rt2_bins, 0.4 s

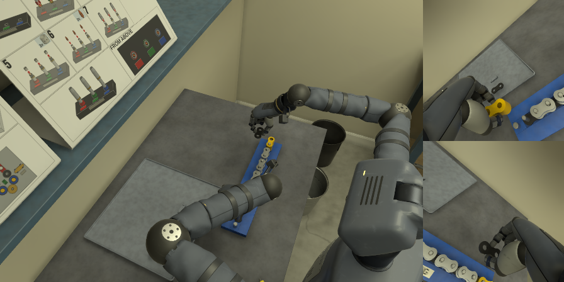R 520 -360 164, 0 0 -100, 96 27 0, 7, tips 15 31 124, 15 63 125, 6 45 62, -10 43 56, -22 42 51. L 426 -57 123, 0 1 -100, -97 -22 0, 8, tips 15 -30 124, 16 -61 125, 7 -45 63, -10 -42 56, -22 -41 51. Base. Camera 121 435 1056, 42 -53 -74, -78 -62 1

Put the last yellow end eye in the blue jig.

0 128 128 128 128 128 128 255 128 128 128 128 128 128 128 128 128 128 128 128 128 128 128 115 117 100 129 127 133 255 129 127 127 128 128 128 128 128 128 128 128 128 128 127 128 128 128 128
